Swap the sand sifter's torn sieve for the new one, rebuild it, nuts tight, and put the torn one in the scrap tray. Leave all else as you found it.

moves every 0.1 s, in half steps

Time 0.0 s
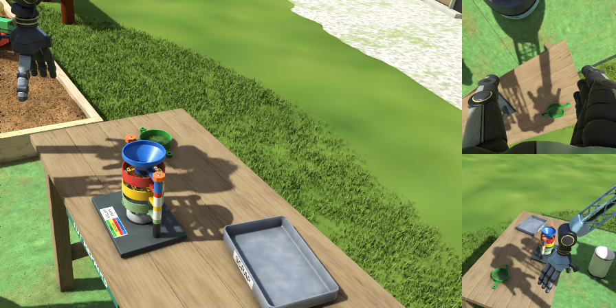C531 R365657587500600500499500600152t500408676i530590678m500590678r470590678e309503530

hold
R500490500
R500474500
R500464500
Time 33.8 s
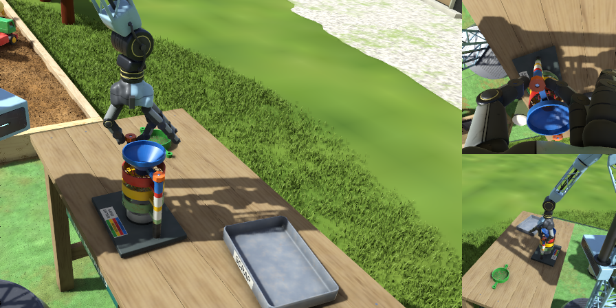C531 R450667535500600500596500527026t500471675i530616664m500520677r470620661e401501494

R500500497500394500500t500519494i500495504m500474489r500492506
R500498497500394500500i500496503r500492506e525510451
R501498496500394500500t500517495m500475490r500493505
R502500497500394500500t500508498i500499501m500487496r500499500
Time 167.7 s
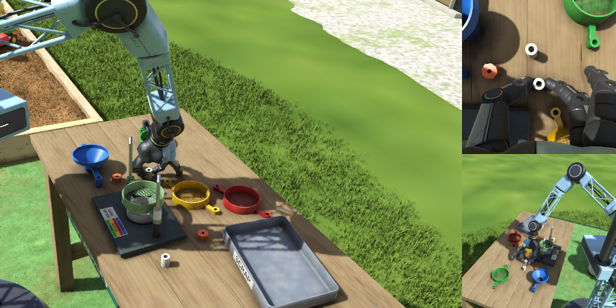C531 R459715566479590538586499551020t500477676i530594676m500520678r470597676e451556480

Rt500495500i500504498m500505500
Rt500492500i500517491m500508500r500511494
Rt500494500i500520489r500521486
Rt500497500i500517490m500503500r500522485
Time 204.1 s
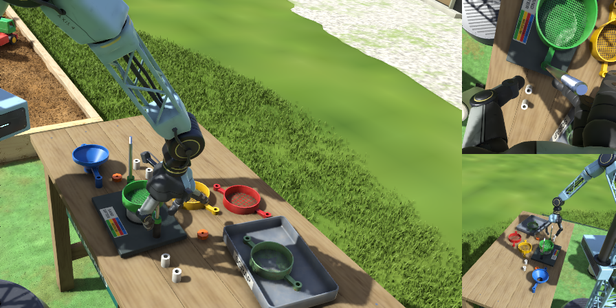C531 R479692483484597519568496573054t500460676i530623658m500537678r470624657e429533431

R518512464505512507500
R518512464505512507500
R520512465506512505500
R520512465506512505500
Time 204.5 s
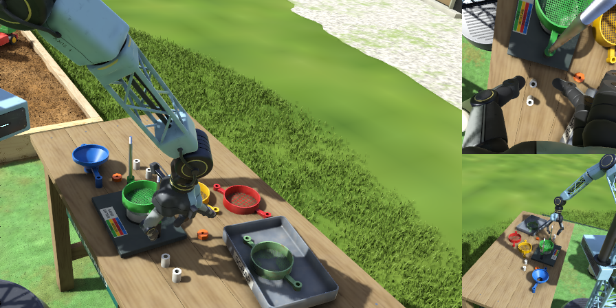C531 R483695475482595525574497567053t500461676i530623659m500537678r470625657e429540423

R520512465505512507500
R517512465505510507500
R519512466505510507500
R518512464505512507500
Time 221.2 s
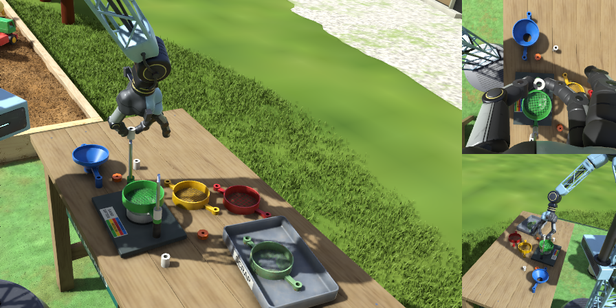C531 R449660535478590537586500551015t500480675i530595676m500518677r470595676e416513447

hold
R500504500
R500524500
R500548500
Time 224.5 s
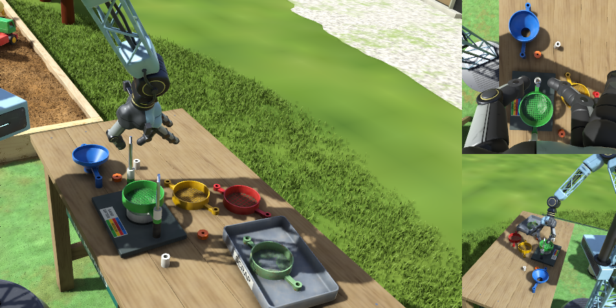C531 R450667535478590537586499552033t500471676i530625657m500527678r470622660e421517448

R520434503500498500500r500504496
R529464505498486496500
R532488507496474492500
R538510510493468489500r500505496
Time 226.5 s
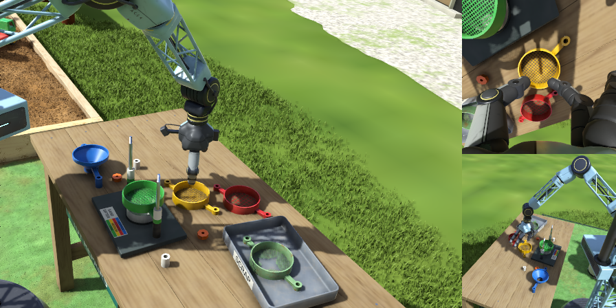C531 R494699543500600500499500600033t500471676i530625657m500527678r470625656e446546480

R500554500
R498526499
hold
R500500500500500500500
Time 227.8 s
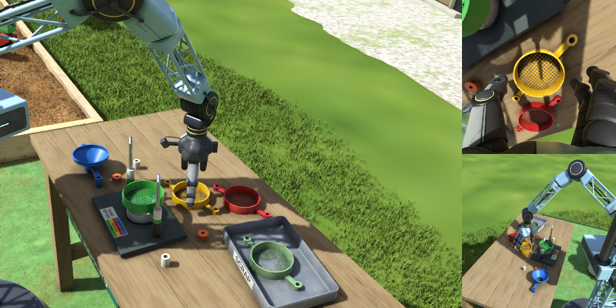C531 R495707543500600500499500600139t500418680i530595676m500579681r470597676e449551482

Rm500511497
Rt500495498
Rt500500499i500498500m500500499r500497500
R500504500t500504500i500494500m500495500r500494500
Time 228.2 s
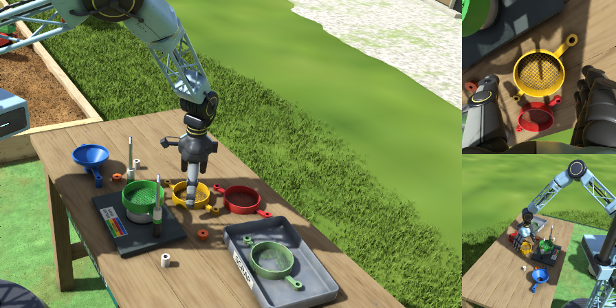C531 R495707543500600500499500600152t500408676i530590678m500590678r470590678e449551482

R500508500t500508500i500492500m500492500r500492500
R500510500t500510500i500490500m500490500r500490500
R498510499t500510500i500490500m500489500r500490500
R498510499t500509500i500495500m500496500r500495500
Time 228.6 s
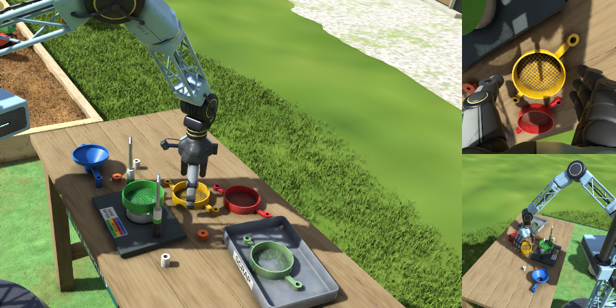C531 R495709543500600500499500600136t500418677i530579678m500578679r470578678e449552482

R500512500i500496500m500497500r500496500
R500512500t500499500i500500499m500501500r500500499
R500510500t500502501i500496500m500495500r500496500
R500510500t500498499i500499500m500499500r500499500
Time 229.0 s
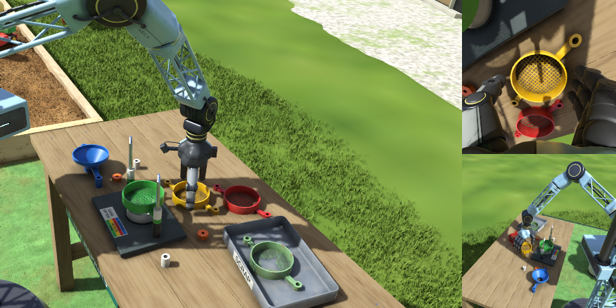C531 R494712544500600500499500600130t500422677i530575678m500575679r470575678e450554483

R500510500t500503499i500498500m500498499r500498500
R498512499t500504500i500497500m500499500r500497500
R498512499t500511502i500493501m500495501r500493501
R498512499t500501500i500498500m500498500r500498500
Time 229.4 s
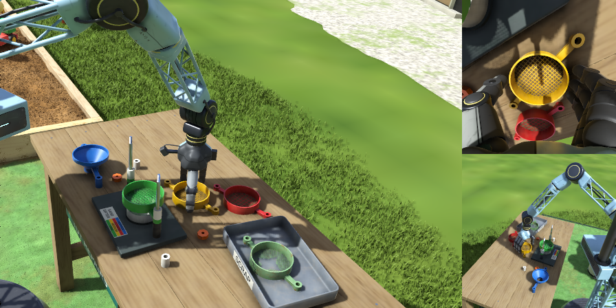C531 R495714543500600500499500600123t500426677i530571678m500572678r470571678e451556484

R500510500t500503499i500496500m500496500r500496500
Rt500503498i500495499m500494499r500495499
Rt500508499i500491500m500491500r500491500
Rt500509500i500490500m500489500r500489500
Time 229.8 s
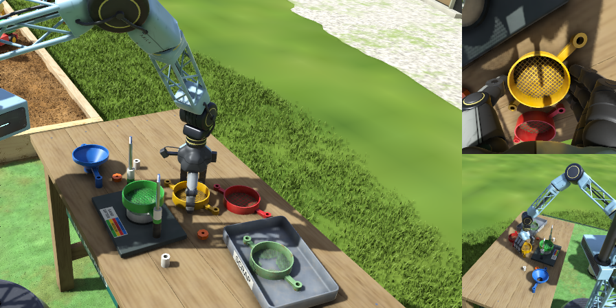C531 R495715543500600500499500600112t500431676i530565678m500566678r470565678e451557484

Rt500502500i500499500m500499500r500499500
Rt500505501i500498500m500495500r500498500
Rt500514501i500496500m500491500r500496500
Rt500519501i500492501m500488501r500492501
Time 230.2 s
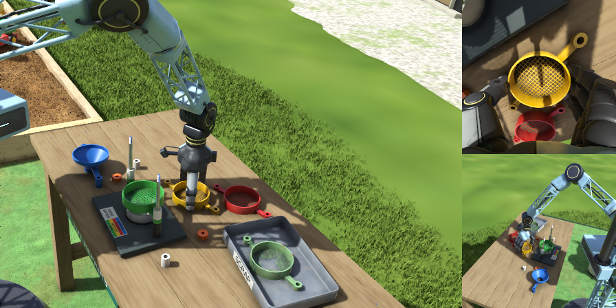C531 R495715543500600500499500600109t500433676i530561678m500566678r470559678e451557484

R500490500
R498476499t500522500i500488500m500482501r500490500
R495450496m500482500
R489426491
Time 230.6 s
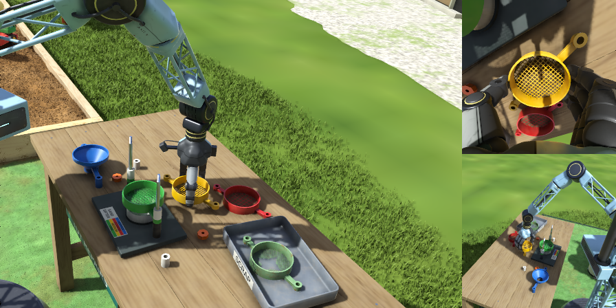C531 R494708543500600500499500600108t500434676i530559678m500565678r470558678e449552483

R478410483500506500500
R463410473500514500500
R450414466500518500500
R444418461500520503500e444420464
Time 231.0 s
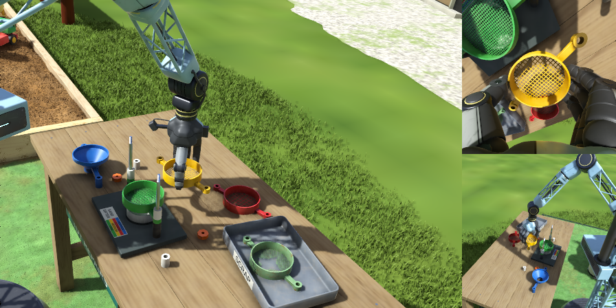C531 R485689537501600500509500600108t500434676i530559678m500565678r470558678e439535478

R442420460500520503500e441424462
R444420458500520503500
R442420460499520502500
R442422460499520502500
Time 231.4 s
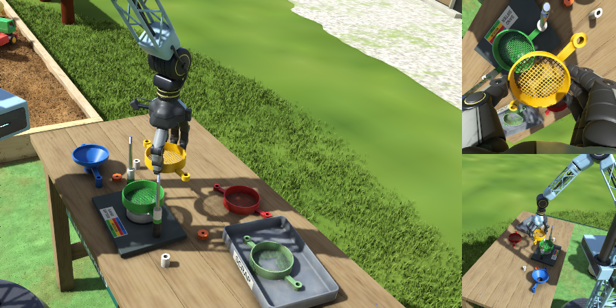C531 R473672528501600500524500597108t500434676i530559678m500565678r470558678e425517471

R444424461500520503500
R448428462499518504500
R459442471499514504500
R472462481500510503500
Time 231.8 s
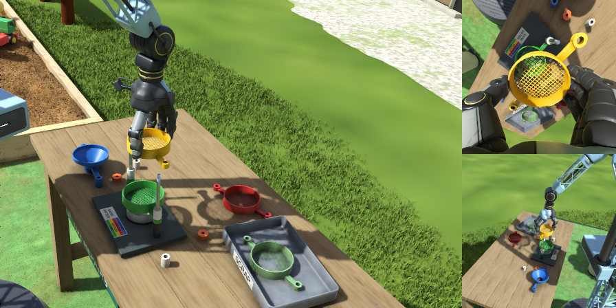C531 R463658521500600500535500594108t500434676i530559678m500565678r470558678e409504466

R486482489
hold
hold
R502500501
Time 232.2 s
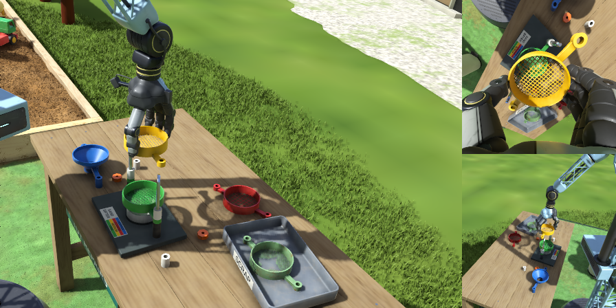C531 R462657520499600500536500593108t500434676i530559678m500565678r470558678e406502465

hold
hold
hold
R498500483498502499500
R497504468
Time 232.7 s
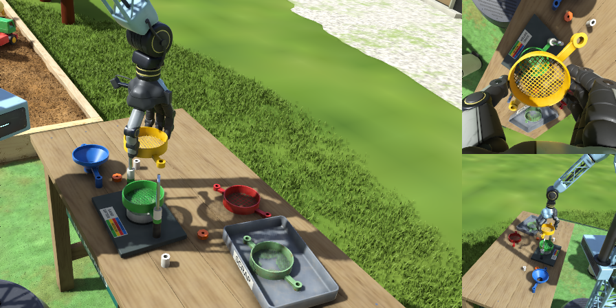C531 R462657518500600500537500593108t500434676i530559678m500565678r470558678e406502465

R499508466
R498514476498500499500
R499514489
R498512496
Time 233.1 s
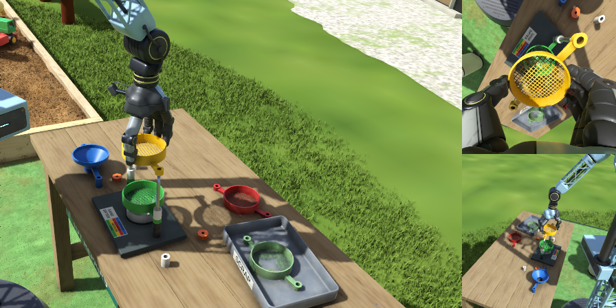C531 R462660514500600499537501593108t500434676i530559678m500565678r470558678e406502464

R500510497
R500510500
hold
hold
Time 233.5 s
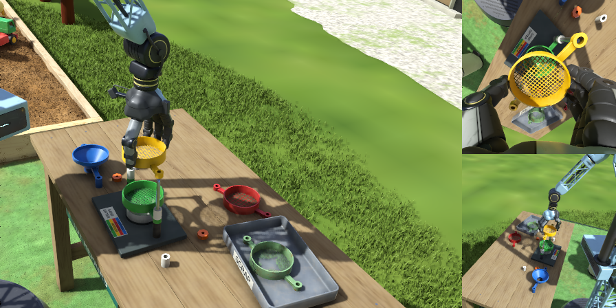C531 R462662514500600499537501593108t500434676i530559678m500565678r470558678e407503464

hold
R500526500
R500554500
R500574500
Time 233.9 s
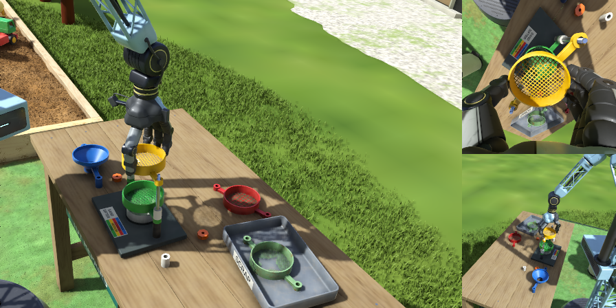C531 R462669514500600499537501593108t500434676i530559678m500565678r470557678e411506465

R500580500
R498580499
R500572500
R500548500
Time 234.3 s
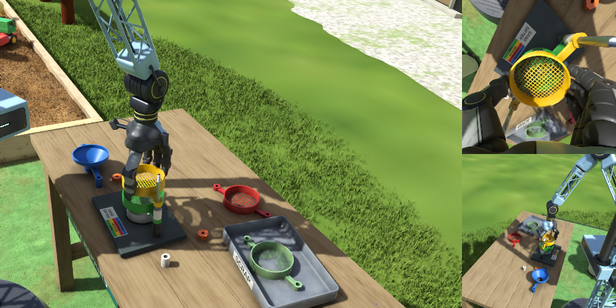C531 R462686514500600499537501593108t500434676i530559678m500565678r470557678e422515471

R498526499
R498510499
hold
hold
Rt500520500i500494500r500494500
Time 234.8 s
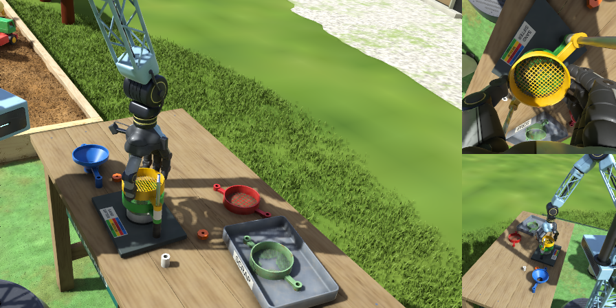C531 R462688514500600499537501593108t500433676i530559678m500565678r470557678e424517473

Rt500513502i500500501m500489502r500504501
Rt500499504i500520500m500503504r500524500
Rt500482502i500542494m500512503r500549491
Rt500476499i500553485m500523499r500558480
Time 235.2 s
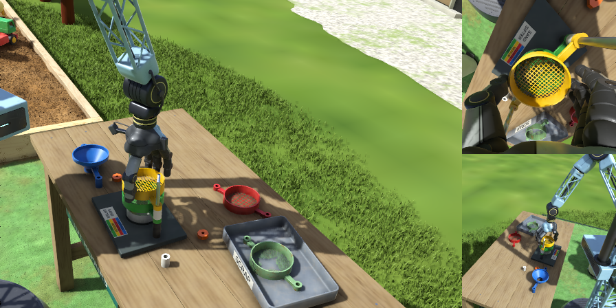C531 R462688514500600499537501593124t500426679i530587677m500573681r470591677e424517473

Rt500478497i500541483r500536485
Rt500489498i500525485m500514497r500518489
Rt500495499i500514489m500505499r500510493
Rt500496499r500509493
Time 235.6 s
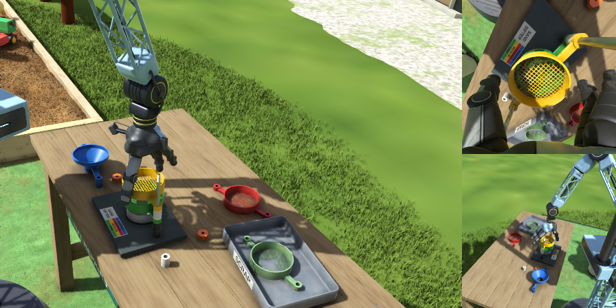C531 R462688514500600499537501593152t500410677i530620661m500590678r470619662e424517473

R500498500t500499499m500498500
R500488500t500504499m500494500
R500478500t500508500m500491500
R500470500t500510500m500490500
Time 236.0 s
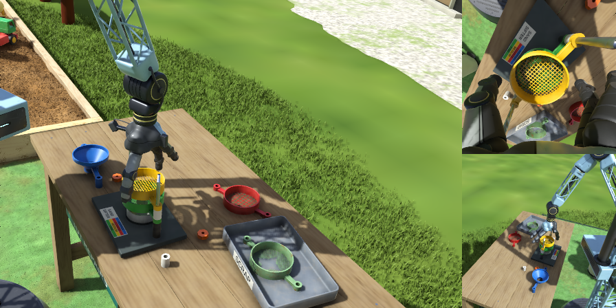C531 R462685514500600499537501593145t500414676i530624657m500583678r470625657e423516472

R500468500t500510500m500490500e482484481
R500468497t500509499m500489499
R500466497t500507499m500489499
R503470492502504501500t500506499m500489499
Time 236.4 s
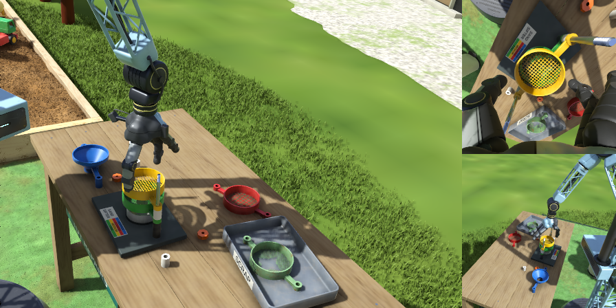C531 R462677514500600499537501593121t500424676i530624657m500569678r470625657e418512468

R508480483505506504500t500506500m500490500
R514494473505510507500t500507500m500489501
R517504468507514508500t500508500m500489501
R519508466508516509500t500509500m500488500
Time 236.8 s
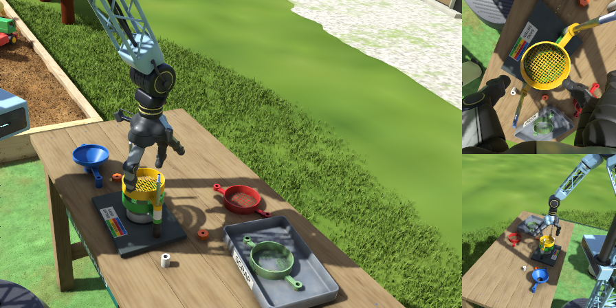C531 R465676508496600504545499589102t500432676i530624657m500557678r470625657e418512460

R518508464508514509500t500509500m500488500
R517506462507514508500t500509500m500489500
R516506464507516508500t500509500m500489500
R517506465507516508500t500509500m500489500
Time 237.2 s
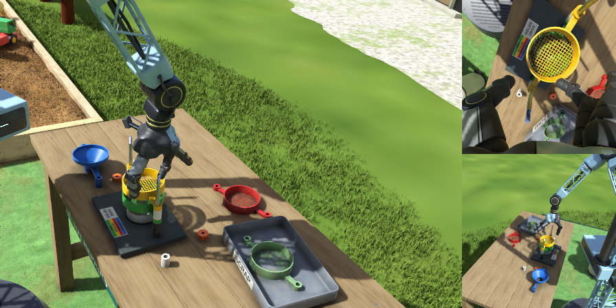C531 R469678501491599510555497583079t500441676i530624657m500543678r470625657e421517450

R518508464507514508500t500509500m500495500
R518508464507514508500t500509500m500495500
R518506464509514507500t500510500
R516506464508514509500t500511500
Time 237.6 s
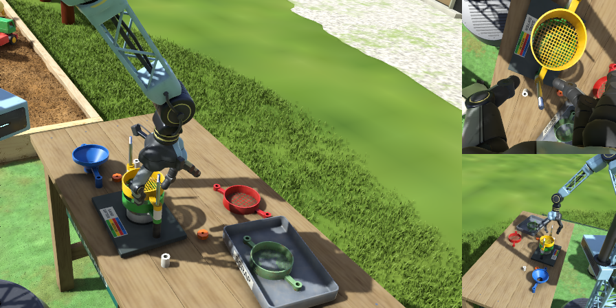C531 R472679493486598516564496577063t500451676i530624657m500538678r470625657e422522439

R518506464507514508500t500507500
R517508465507516508500t500504499i500498502m500491498r500498502
R518508464507516508500t500501500i500501500m500499500r500500499
R517508462507514508500t500504500m500501500
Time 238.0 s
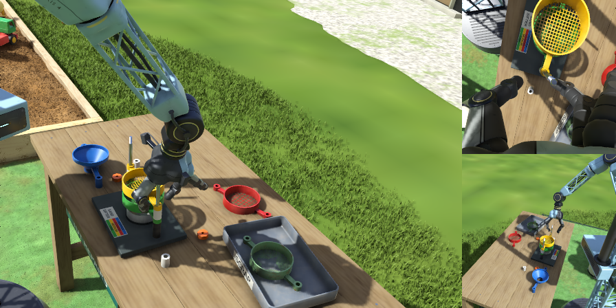C531 R476681485482596523572497569054t500456676i530625657m500533678r470623658e423527430

R517506465508514506500t500504500
R514506465507514508500t500504500r500505496
R516508464507516508500r500505496
R516510467507516508500
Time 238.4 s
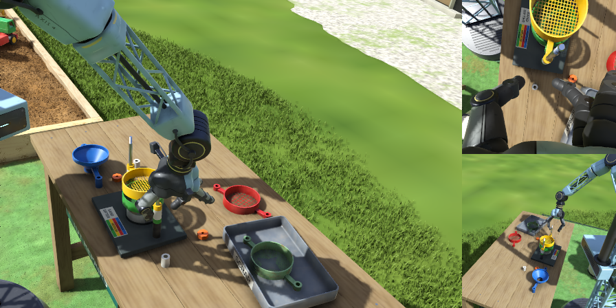C531 R480682478480593530580498560053t500460676i530623658m500537678r470624658e423532422

R516512470507514508500
R514514473507514508500
R511518476507514508500
R509520479506510505500e505534468
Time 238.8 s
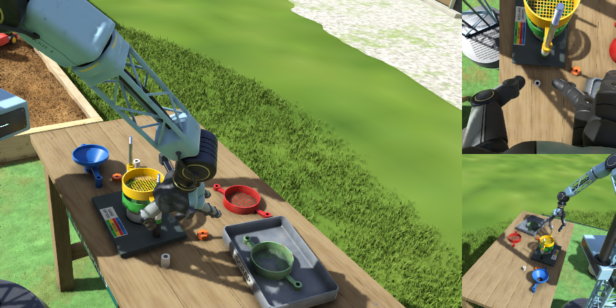C531 R483685473478591536585500553053t500460676i530623658m500537678r470625657e424539415

R506524482503506502500e507530475
R508528486
R505530491
R501534496
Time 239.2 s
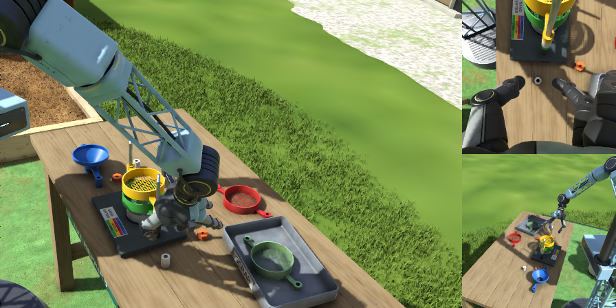C531 R484692470478590538586500550053t500460676i530623658m500537678r470625657e426545412

R500536497
R501536498
R500538500
R500538500
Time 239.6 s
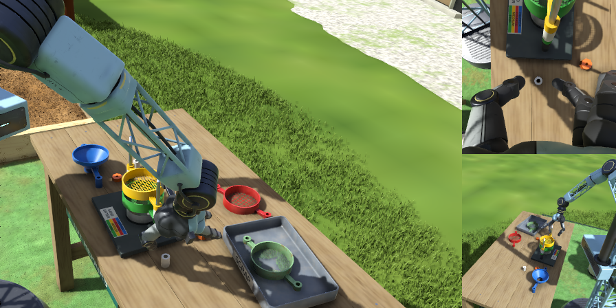C531 R484700470478590538586500550053t500460676i530623658m500537678r470625657e429550411

R500538500
R500536500
R500532500
R500518500
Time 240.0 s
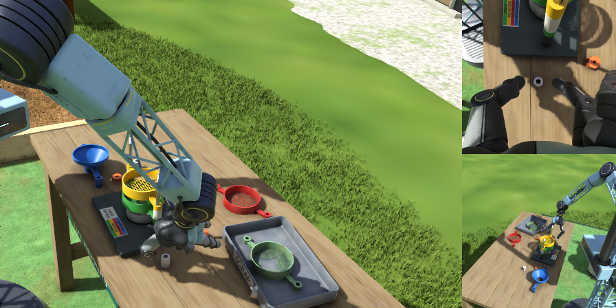C531 R484707470478590538586500550053t500460676i530623658m500537678r470625657e432556411

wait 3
R500500500
hold
hold
R500506500t500504500m500497500
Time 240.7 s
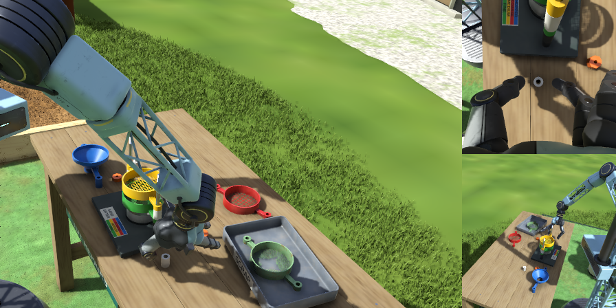C531 R484707470478590538586500550053t500460676i530623658m500537678r470625657e432556411

R500514500t500507500m500495500
R500516500t500505500
R500516500t500505500m500495500
R498516499t500505500m500495500
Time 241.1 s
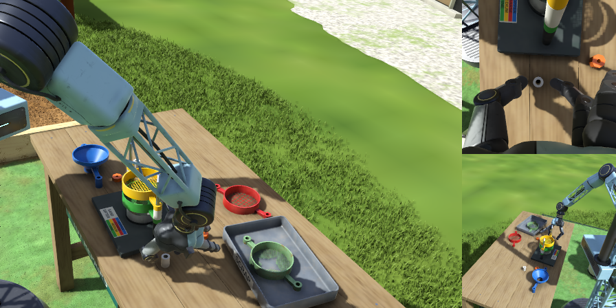C531 R484711470478590538586500550043t500466676i530623658m500532678r470625657e433559411

R500516500t500507500m500494500
R500516500t500509500m500492500
R500514500t500511500m500490500
R500508500t500504500m500497500
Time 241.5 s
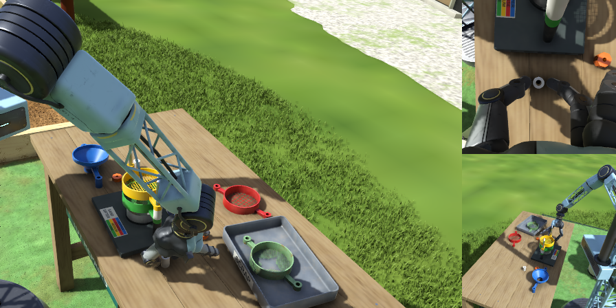C531 R484714469478590538586500550026t500474676i530623658m500524678r470625657e435561411

Rt500505498i500500499m500494498r500498502
Rt500501500i500502498m500499500r500499500
Rt500505500i500502498m500496500
Rt500502500m500497500
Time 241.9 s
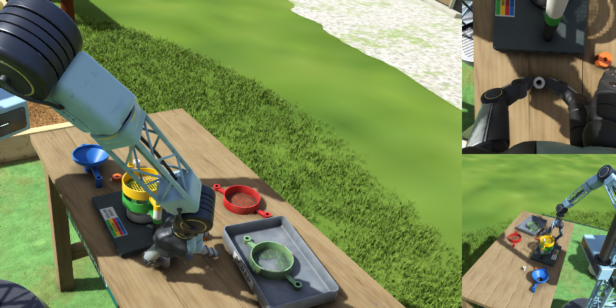C531 R484714470478590538586500550020t500478676i530621660m500521678r470622660e435561411

Rt500507498i500500499m500489496r500499500
Rt500511495i500496503m500481492r500497502
R500490500t500512495i500493506m500480492r500495504
R500476500t500514495i500493505m500480492r500495504
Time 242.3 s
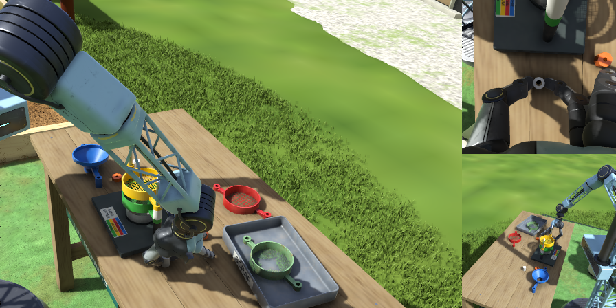C531 R484714470478590538586500550015t500479675i530615666m500518677r470613667e435561411

R499448502i500495503r500497502
R499422502i500496503r500497502
R498404506i500494504
R495396513i500493504r500497502
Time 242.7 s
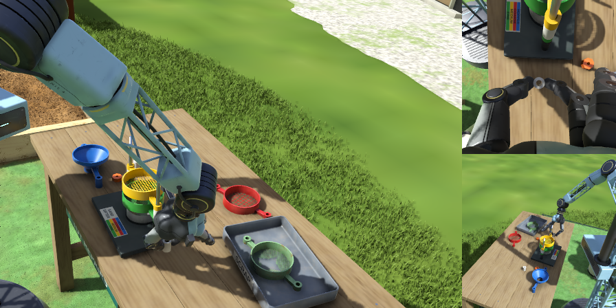C531 R484699470479590538586500550015t500480675i530609669m500518677r470609669e429549412

R491394521i500497502r500497502
R489396527i500498501
R489400534i500497501e461440515
R486402540i500498501e461442518
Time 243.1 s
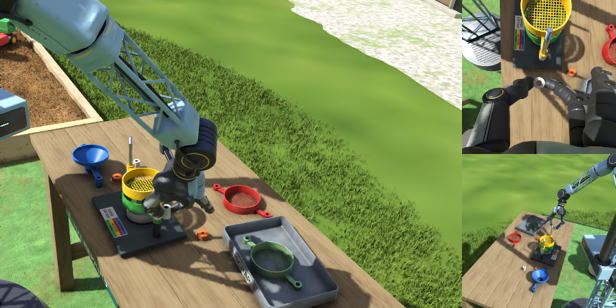C531 R482679475479590537586500550015t500480675i530605672m500518677r470607671e420533416

R484408546i500497501e465444526
R482416549502498501500i500496502e468448528
R486436540e476462524
R492456527i500496502
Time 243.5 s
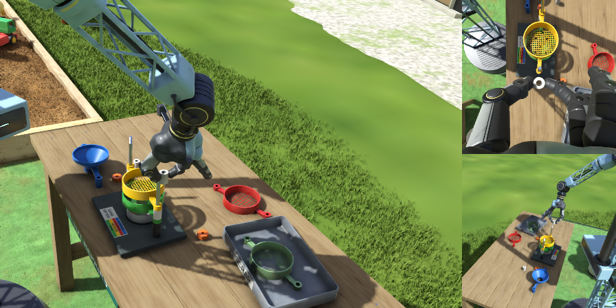C531 R478658485478590537586500551015t500480675i530600674m500518677r470606671e413522422

R495480513
hold
Ri500498501
R500500500502500501500
